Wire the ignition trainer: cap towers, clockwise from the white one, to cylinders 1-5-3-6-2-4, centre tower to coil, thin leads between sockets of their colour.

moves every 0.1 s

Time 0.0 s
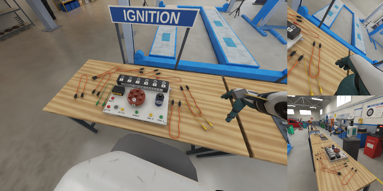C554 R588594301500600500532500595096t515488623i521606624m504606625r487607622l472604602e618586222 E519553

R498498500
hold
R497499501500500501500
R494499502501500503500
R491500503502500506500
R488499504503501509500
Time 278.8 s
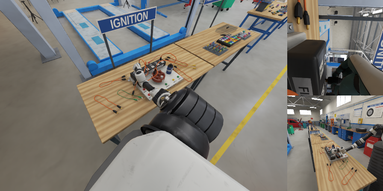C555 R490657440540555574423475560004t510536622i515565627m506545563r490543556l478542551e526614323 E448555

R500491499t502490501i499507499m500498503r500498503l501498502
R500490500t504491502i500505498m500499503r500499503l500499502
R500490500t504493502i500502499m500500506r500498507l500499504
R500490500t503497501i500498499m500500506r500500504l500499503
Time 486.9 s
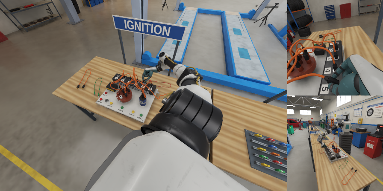C555 R501650396457571444420500561003t516534624i516559625m507545562r490543556l478542551e556589336 E448555

hold
hold
hold
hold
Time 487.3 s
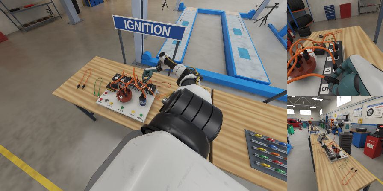C555 R501650396457571444420500561003t516534624i516559625m507545562r490543556l478542551e556589336 E448555

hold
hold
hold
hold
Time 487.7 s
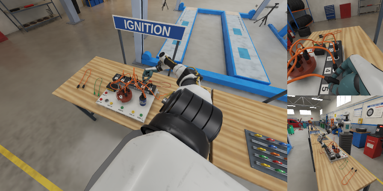C555 R501650396457571444420500561003t515534624i516559625m507545562r490543556l478542551e556589336 E448555

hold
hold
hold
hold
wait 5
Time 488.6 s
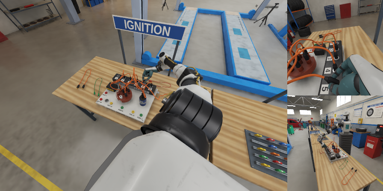C555 R501650396457571444420500561003t515534624i516559625m507545562r490543556l478542551e556589336 E448555

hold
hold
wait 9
Rt506528488
hold
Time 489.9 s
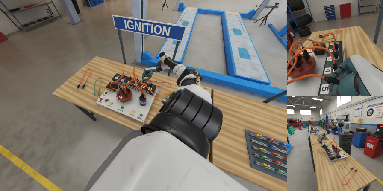C555 R501650396457571444420500561003t515534624i516559625m507545562r490543556l478542551e556589336 E448555

hold
hold
hold
hold
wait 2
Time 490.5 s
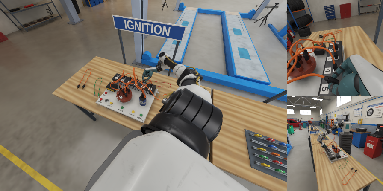C555 R501650396457571444420500561003t516534624i516559625m507545562r490543556l478542551e556589336 E448555

hold
hold
hold
hold
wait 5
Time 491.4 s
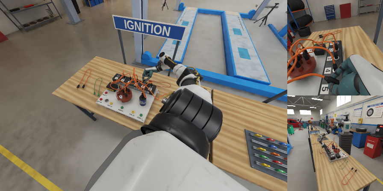C555 R501650396457571444420500561003t516534624i516559625m507545562r490543556l478542551e556589336 E448555

hold
hold
hold
hold
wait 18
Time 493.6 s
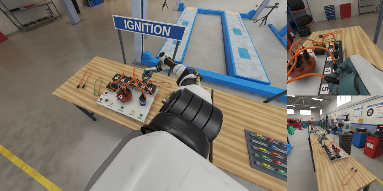C555 R501650396457571444420500561003t516534624i516559625m507545562r490543556l478542551e556589336 E448555

hold
hold
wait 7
R501495504506498496500
R503493510512496492500
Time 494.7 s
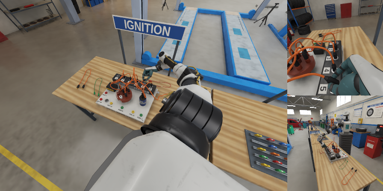C555 R502649398461575447419499559003t516534624i516559625m507545562r490543556l478542551e557588336 E448555

R504493513514495490500
R504495513515495490500
R504498512515495490500t504528488
R504503510514495490500
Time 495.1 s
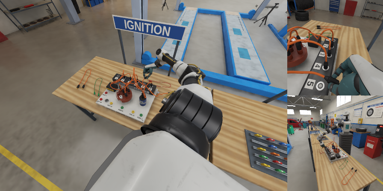C555 R504649404474588461415499553003t516534624i516559625m507545562r490543556l478542551e558586337 E448555

R503509509511496493500
R503515508507497495500
R502519505
R500521502501500499500
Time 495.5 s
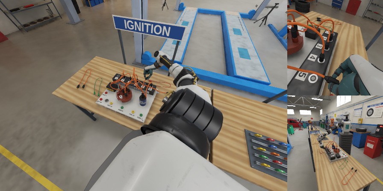C555 R506657408483594470413500549003t516534624i516559625m507545562r490543556l478542551e553590337 E448555

R499519499
R499515496
R499510495
R499507494
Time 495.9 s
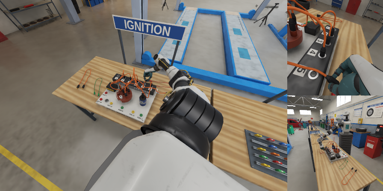C555 R506664408483594470413500549003t516534624i516559625m507545562r490543556l478542551e547593337 E448555

R498504494
R498502494
R498500495
hold
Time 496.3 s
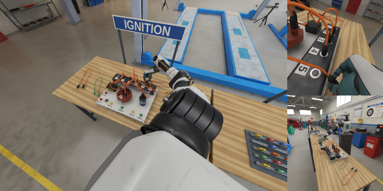C555 R505665407483594470413500549003t516534624i516559625m507545562r490543556l478542551e548594336 E448555

hold
hold
hold
hold
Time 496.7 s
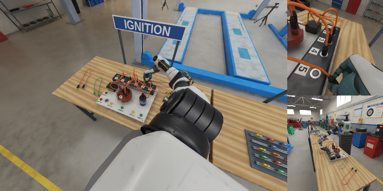C555 R505665407483594470413500549003t516534624i516559625m507545562r490543556l478542551e548595336 E448555

hold
hold
hold
Rt504529487
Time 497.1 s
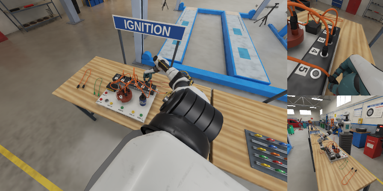C555 R505665407483594470413500549003t516534624i516559625m507545562r490543556l478542551e548595336 E448555

hold
hold
hold
hold
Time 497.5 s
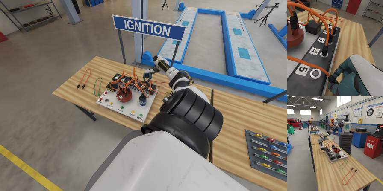C555 R505665407483594470413500549003t516535624i516560625m507545562r490543556l478542551e548595336 E448555

hold
hold
hold
hold
Rt503528488
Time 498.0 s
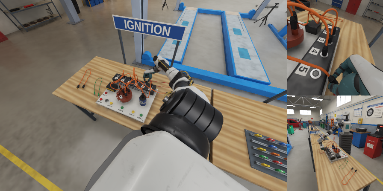C555 R505665407483594470413500549003t516535624i516560625m507545562r490543556l478542551e548595336 E448555

hold
hold
hold
hold
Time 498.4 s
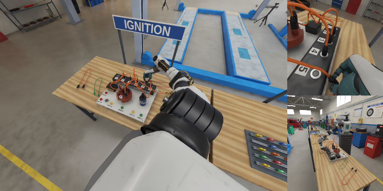C555 R505665407483594470413500549003t514535624i516560625m507545562r490543556l478542551e548595336 E448555

hold
hold
hold
hold
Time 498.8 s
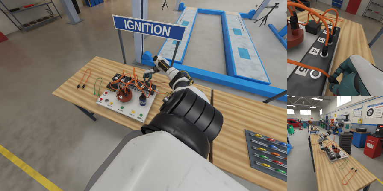C555 R505665407483594470413500549003t514535624i516560625m507545562r490543556l478542551e548595336 E448555

hold
hold
Rt506528488
hold
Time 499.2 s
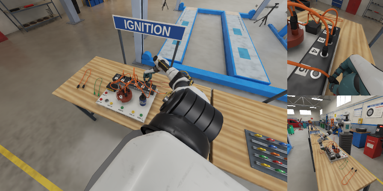C555 R505665407483594470413500549003t514535624i516560625m507545562r490543556l478542551e548595336 E448555

hold
hold
hold
hold
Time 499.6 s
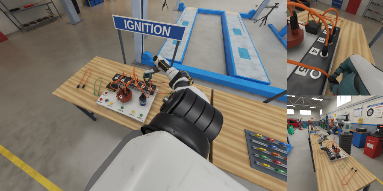C555 R505665407483594470413500549003t514535624i516560625m507545562r490543556l478542551e548595336 E448555

hold
hold
hold
hold
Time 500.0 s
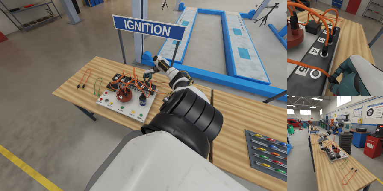C555 R505665407483594470413500549003t515535624i516560625m507545562r490543556l478542551e548595336 E448555

hold
hold
hold
hold
hold
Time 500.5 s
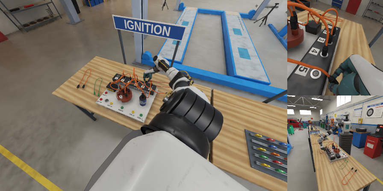C555 R505665407483594470413500549003t515535624i516560625m507545562r490543556l478542551e548595336 E448555

hold
Rt506528488
hold
hold
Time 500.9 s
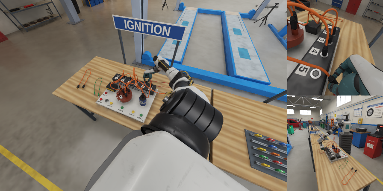C555 R505665407483594470413500549003t516535624i516560625m507545562r490543556l478542551e548595336 E448555

hold
hold
hold
hold
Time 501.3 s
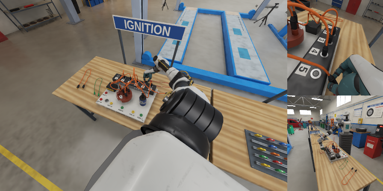C555 R505665407483594470413500549003t518535624i516560625m507545562r490543556l478542551e548595336 E448555

hold
hold
R500498497504500498500
R499498495506500497500t502528487
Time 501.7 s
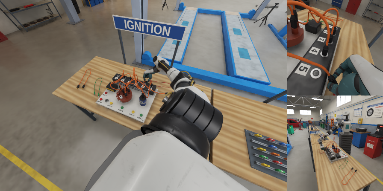C555 R506666406485595473413500549003t518535624i516560625m507545562r490543556l478542551e550595335 E448555

R498497494507500496500
R497497494507500496500
R497498495
R498499496502500499500
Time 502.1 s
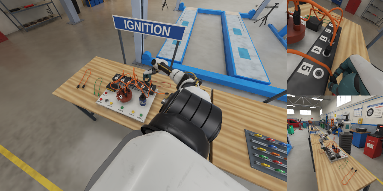C555 R505665405489597480413500549003t517535624i516560626m507545562r490543556l478542551e557594333 E448555

Rt501527488
R499499497
hold
hold
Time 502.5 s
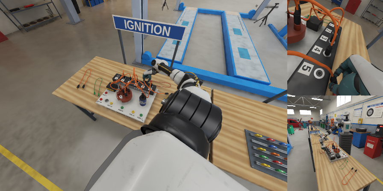C555 R505665405489598481413500549002t515536624i516561626m507545562r490543556l478542551e558594332 E448555

hold
hold
hold
hold
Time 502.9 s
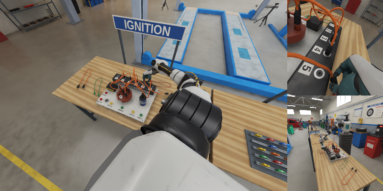C555 R505666405489598481413500549002t514536623i516561626m507545562r490543556l478542551e558594332 E448555

hold
Rt506526489
hold
hold
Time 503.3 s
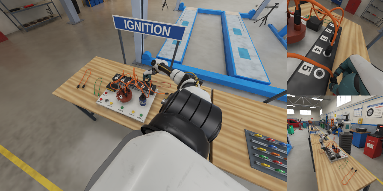C555 R505666405489598481413500549003t514535624i516560626m507545562r490543556l478542551e557594332 E448555

hold
hold
hold
hold
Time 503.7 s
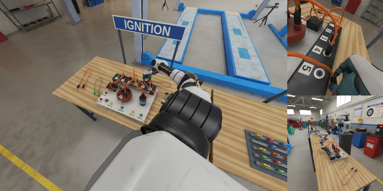C555 R505665405489598481413500549003t515535624i516560626m507545562r490543556l478542551e557594332 E448555

hold
hold
hold
hold
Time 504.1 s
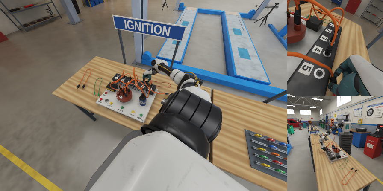C555 R505666405489598481413500549003t516535624i516560626m507545562r490543556l478542551e557594332 E448555

hold
hold
hold
hold
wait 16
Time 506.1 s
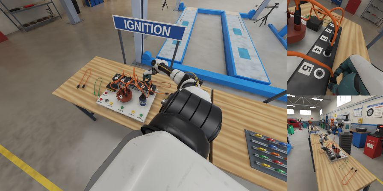C555 R505666405489598481413500549003t516535624i516560626m507545562r490543556l478542551e558594332 E448555

R500493499t504531485i506469484
R500488499t505535482i507465481
R500484499500500500500t505536481i508464480
R500481499499500501500
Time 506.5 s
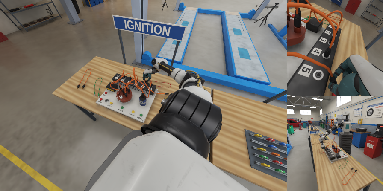C555 R505662405489598481413500549002t516535624i516560625m507545562r490543556l478542551e560591333 E448555

R500480499496501503500
R500482499492502505500
R500484499489503507500
R500485498488504508500
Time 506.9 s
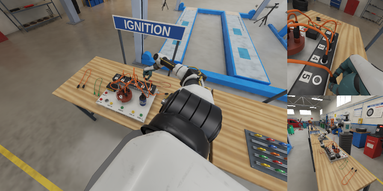C555 R505655405482594471414499551002t515535624i516560625m507545562r490543556l478542551e560588335 E448555

R499486496488504508500
R498487494488503508500
R497490491488503508500
R497493489488504508500
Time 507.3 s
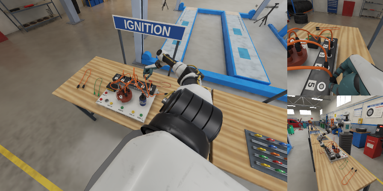C555 R504650403469585457417499556002t515535624i516560625m507545562r490543556l478542551e557587337 E448555

R496496487488504508500
R496498487489503507500
R496501488491502505500
R496502490494502504500
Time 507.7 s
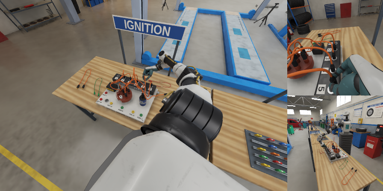C555 R502650398459573446420500560002t514535624i516560625m507545562r490543556l478542551e556588337 E448555

R497501493497501502500
hold
hold
hold
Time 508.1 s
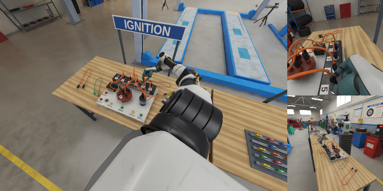C555 R501650396457571444421500561002t514535624i516560625m507545562r490543556l478542551e556589336 E448555

hold
hold
hold
hold
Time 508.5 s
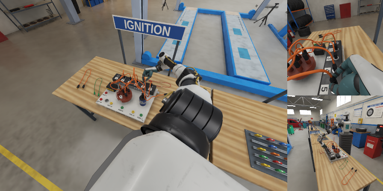C555 R501650396457571444421500561002t513535624i516560625m507545562r490543556l478542551e556589336 E448555

hold
hold
Rt509536481
hold
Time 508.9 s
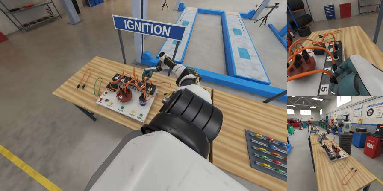C555 R501650396457571444420500561002t513536624i516560625m507545562r490543556l478542551e556589336 E448555

hold
hold
hold
hold
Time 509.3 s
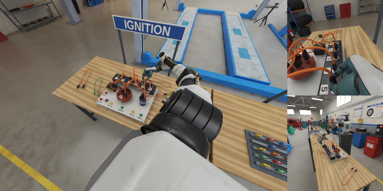C555 R501650396457571444420500561002t516535624i516560625m507545562r490543556l478542551e556589336 E448555

hold
hold
hold
hold
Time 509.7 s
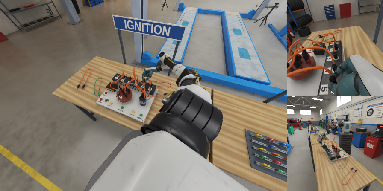C555 R501650396457571444420500561002t518535624i516560625m507545562r490543556l478542551e556589336 E448555

hold
hold
Rt503536481
hold
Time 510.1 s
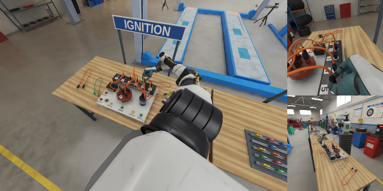C555 R501650396457571444420500561002t518535624i516560625m507545562r490543556l478542551e556589336 E448555

hold
hold
hold
hold
